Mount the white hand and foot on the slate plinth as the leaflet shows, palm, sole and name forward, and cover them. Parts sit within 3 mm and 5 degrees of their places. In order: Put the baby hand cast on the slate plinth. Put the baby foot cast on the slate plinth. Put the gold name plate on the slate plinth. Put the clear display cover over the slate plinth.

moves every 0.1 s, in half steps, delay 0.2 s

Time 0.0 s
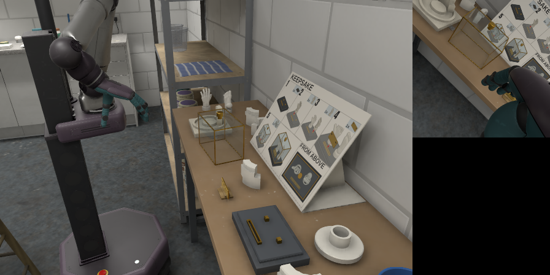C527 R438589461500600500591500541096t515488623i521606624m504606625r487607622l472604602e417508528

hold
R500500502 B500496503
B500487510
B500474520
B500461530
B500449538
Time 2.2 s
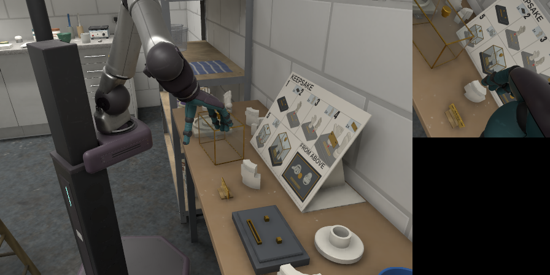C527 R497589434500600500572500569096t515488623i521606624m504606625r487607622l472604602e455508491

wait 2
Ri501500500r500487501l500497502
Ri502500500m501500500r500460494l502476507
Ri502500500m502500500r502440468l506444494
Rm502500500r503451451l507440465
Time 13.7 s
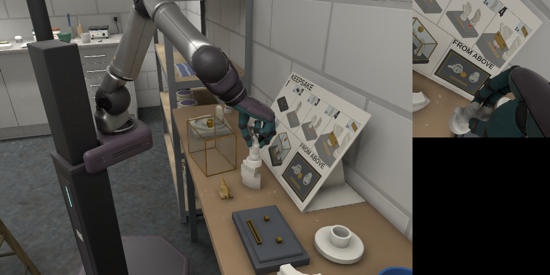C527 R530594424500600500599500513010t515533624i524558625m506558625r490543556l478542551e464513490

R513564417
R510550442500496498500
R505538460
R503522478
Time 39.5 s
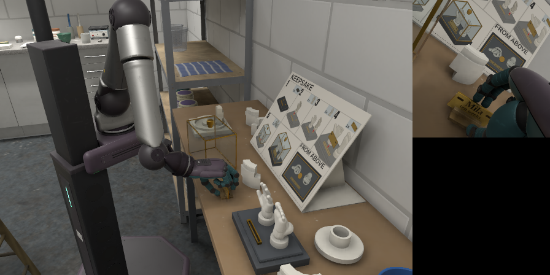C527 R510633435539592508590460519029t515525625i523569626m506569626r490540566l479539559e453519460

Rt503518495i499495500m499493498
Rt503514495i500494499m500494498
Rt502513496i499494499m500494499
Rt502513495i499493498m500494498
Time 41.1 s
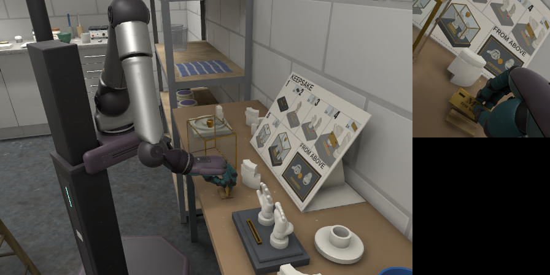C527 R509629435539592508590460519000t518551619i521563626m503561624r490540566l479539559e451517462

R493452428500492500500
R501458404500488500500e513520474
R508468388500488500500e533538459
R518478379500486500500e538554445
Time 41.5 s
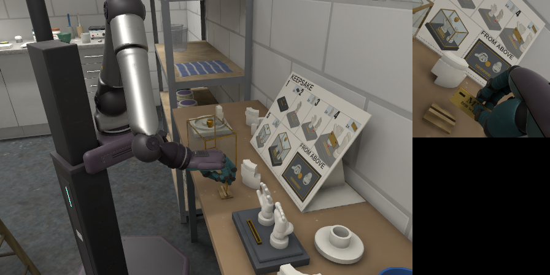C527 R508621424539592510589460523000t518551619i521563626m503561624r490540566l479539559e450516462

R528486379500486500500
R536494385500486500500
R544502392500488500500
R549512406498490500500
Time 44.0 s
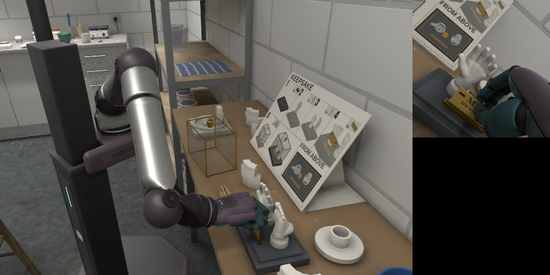C527 R523626386544588517582453532000t518551619i521563626m503561624r490540566l479539559e458546436

R498512502
R500510502
R500508502
hold
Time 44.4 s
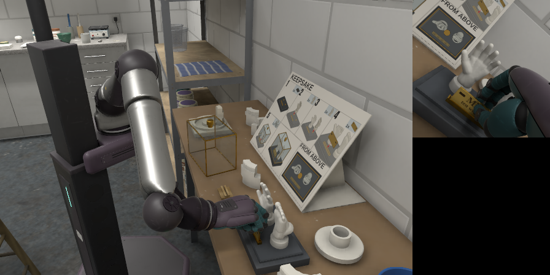C527 R523628386544588517582453532000t518551619i521563626m503561624r490540566l479539559e458547436

hold
R500502502
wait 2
Rt498491502i500504500m500504500
Rt498492501i499504500
Rt499492501i499504500m501504499
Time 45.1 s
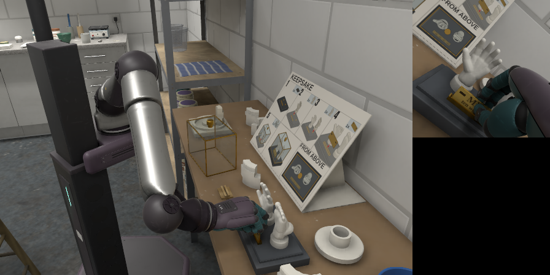C527 R523628386544588517582453532000t518551618i521564626m503562624r490540566l479539559e458547435

Rt498490502i500504500m501504499
Rt498492504i500504500m500506501
Rt498495503m500506502
Rt498497503
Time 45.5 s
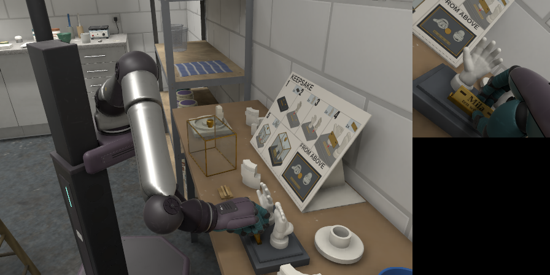C527 R523629386544588517582453532015t515539621i521570626m504568624r490540566l479539559e458547435

Rt499498501m500501500
Rt499498501
Rt499498501
hold
Rt500498501
Rt500499500
Rt500501500
R498490502t502489500i503500500m502500501
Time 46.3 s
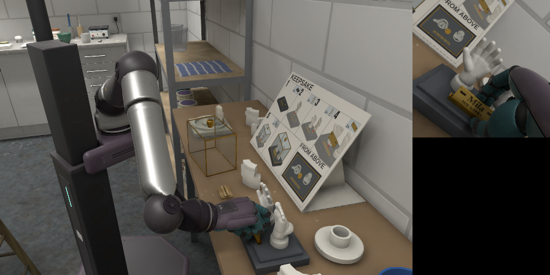C527 R523629386544588517582453532022t513534625i521571626m504571625r490540566l479539559e458547435

R498474502
R494454502m502500500
R486440504500500502500e501468522
R477434515498500504500e511456536
R471432535498500506500e512442552
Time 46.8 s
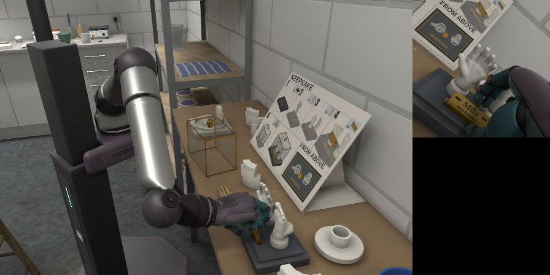C527 R522623386544588517582453532033t515523625i523571626m506571625r490540566l479539559e457544437

R466428561496498508500e502420568
R459424584496498512500e491404584
R454422606495498516500
R452424620495498518500
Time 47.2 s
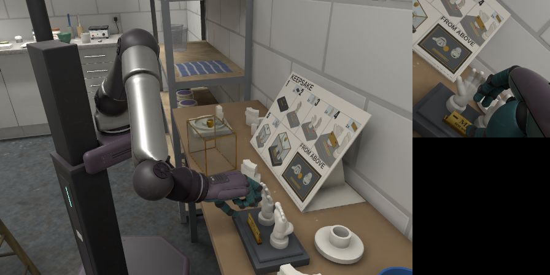C527 R516611394540590515584457533033t515523625i523571626m506571625r490540566l479539559e458532448

R455432632493498520500
R459440642493498520500
R465452647493498520500
R469462651493498522500
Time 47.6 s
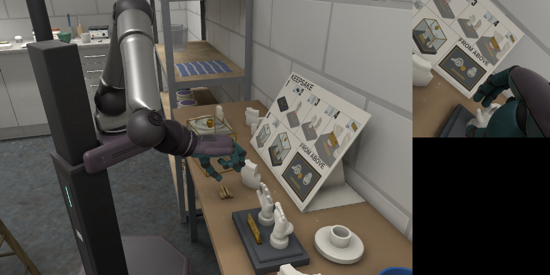C527 R509600414530595511588468535033t515523625i523571626m506571625r490540566l479539559e452514468

R475470653493498522500
R482474657493498522500
R488478657493496522500
R494482658491496522500
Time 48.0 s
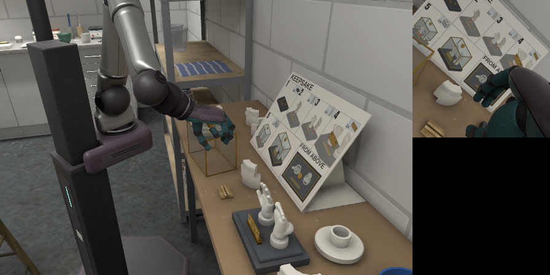C527 R504595436520598508591479536033t515523625i523571626m506571625r490540566l479539559e443505484

R499486654491498520500
R505492652493498520500
R505500638495498516500
R502510620494498512500
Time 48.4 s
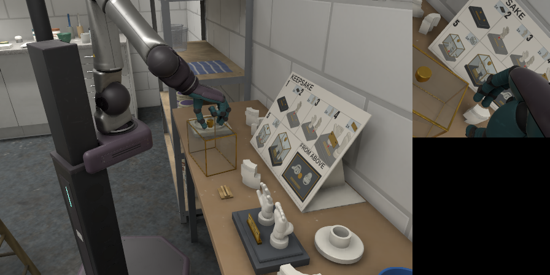C527 R503592462508600503592492538033t515523625i523571626m506571625r490540566l479539559e424500501

R497518594496500508500
R494522568
R493520542
hold
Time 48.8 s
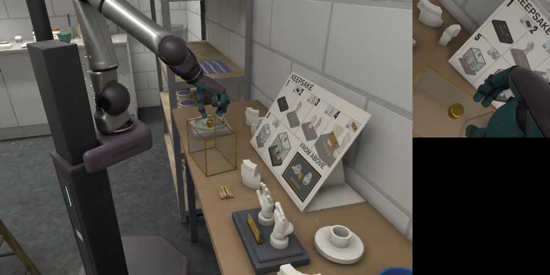C527 R502594483500600500592500539033t515523625i523571626m506571625r490540566l479539559e411500505

R498506508
hold
hold
hold
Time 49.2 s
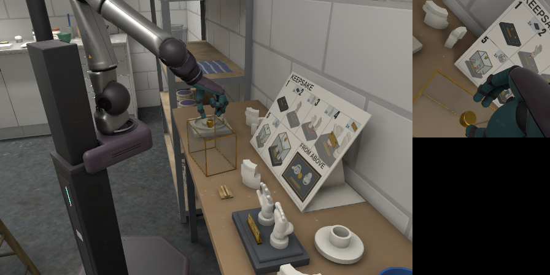C527 R502596485500600500592500539033t515523625i523571626m506571625r490540566l479539559e410500505

hold
hold
R500500498
R500500496
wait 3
R500516498
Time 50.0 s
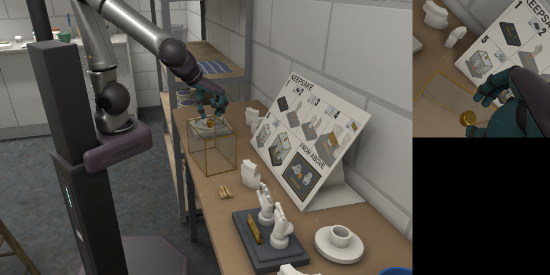C527 R502596485500600500592500539033t515523625i523571626m506571625r490540566l479539559e410500505

R500530498500502500500
R498542498
R500542498
R498530498
hold
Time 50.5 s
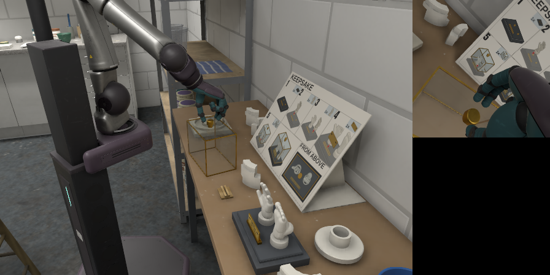C527 R502600485500600500592500538033t515523625i523571626m506571625r490540566l479539559e413500505

R500504500
hold
hold
Rt500507500i500493500m500490500
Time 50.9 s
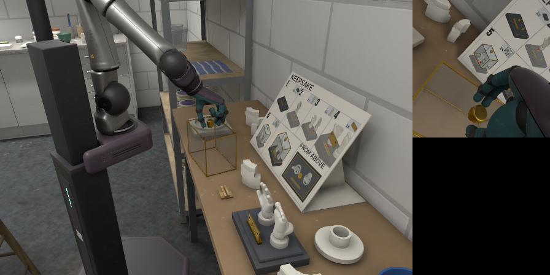C527 R502604485500600500592500538033t515523625i523571626m506571625r490540566l479539559e415500504

hold
Rt500506500i500493500m500495500
Rt500503499i500498499m500500499
Rt501512496i499495498m500496498r500500498l500500499
Rt502520494i499491497m499492497r500500497l500500497
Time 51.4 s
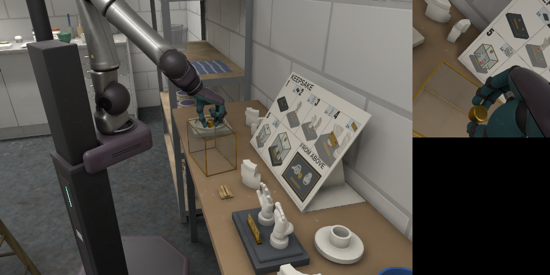C527 R502604485500600500592500538020t515528625i524564626m506563625r490540566l479539559e415500504

Rt502521493i499490497m499491496l501500497
Rt502521493i499488496m499490496r500500497
Ri498488496r500500497l501501498
Rl500500498
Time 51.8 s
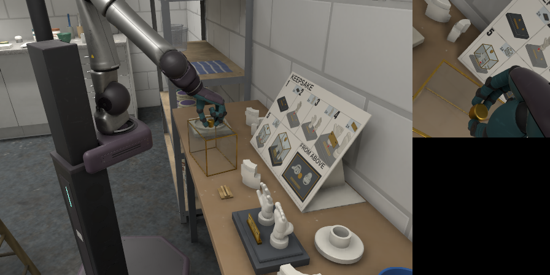C527 R502604485500600500592500538016t515531624i524563625m506562624r491540563l479539557e415500504

R498490500t502519493m500492497r500500497l500500498
R498474500l500500498
R498450498t501518494i498489497m500493497r499501497l500501498
R498428496t502521493i498488496m500491496l500501498
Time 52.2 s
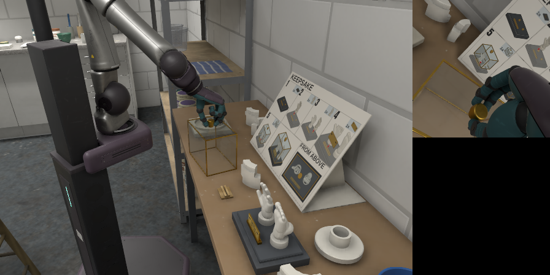C527 R502603485500600500592500538015t515531624i524563625m505561624r491540559l479540554e414500504

R499412484t502523492i498486496m500490496l500501498
R505408468500502500500t502524491i498486495r500501499
R514408449t502523492l500501499
R522412435500504502500t502521493i497487496m500491496r500501499
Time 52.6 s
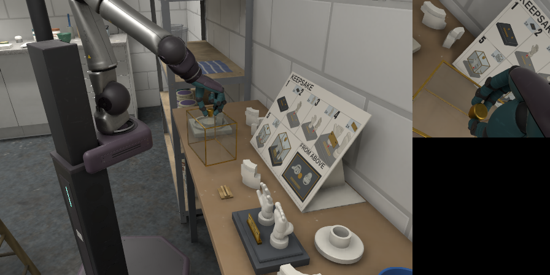C527 R501592484500600500592500538015t515532624i524563625m505561625r490541557l478541552e409500506

R529416423500504502500t502519493i498489496m500492496r500501499
R531422415500506500500t501517494m500493497r500501499
R533428411500506500500t501516495i498490496
R535436407500506500500t501515495m500494497
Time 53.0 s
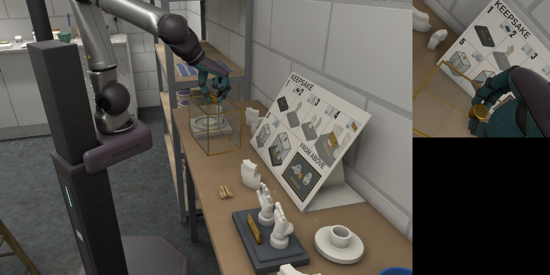C527 R505577473500600500593500536015t515531624i524563625m506561625r490542556l478542551e410500506

R537444403500506500500t501516495i498491497
R536454399500506500500t501517494i498490497
R536462395500508500500t502519494i498489497m500492497e579508459
R536470391t502520493i498488496
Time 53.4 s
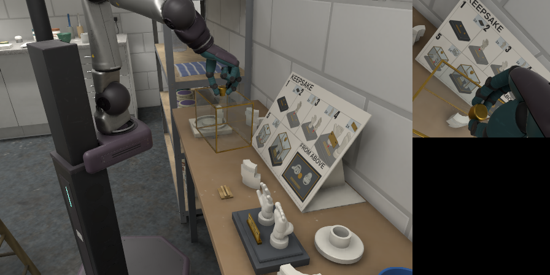C527 R511567457500600500594500533016t515531624i524563625m506561624r490542556l478542551e420499503

R536476389500508500500m500491496
R536482389
R534486389500508498500
R534488389498508498500t502519494m500492497
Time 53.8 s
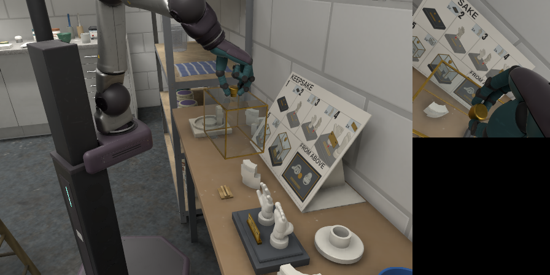C527 R518562437499600500596501529015t515531624i524563625m506561624r490542556l478542551e437502493

R532490389498508498500
R532494389500506500500
R532498389500506500500
R532504389500506500500t501517494i498489496m500493496
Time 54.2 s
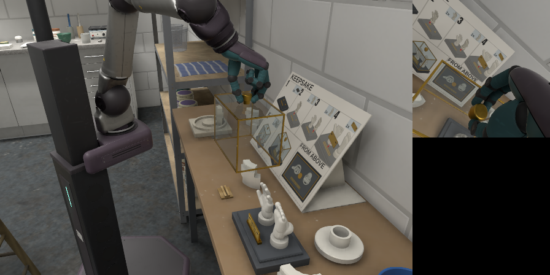C527 R524561418500600500597500525015t515531624i524563625m506561625r490542556l478542551e450508481

R532510393m500493497
R531516403498504498500t501516495i498490497
R527520419t502518494
R522520439t502519494i498489497
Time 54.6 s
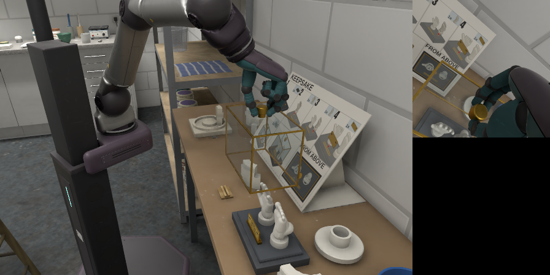C527 R530563400499600500598501522016t515531624i523562625m506561624r490542556l478542551e459519465

R517514461500502500500
R507508480
Rt502517495
Rt501515495i499489496
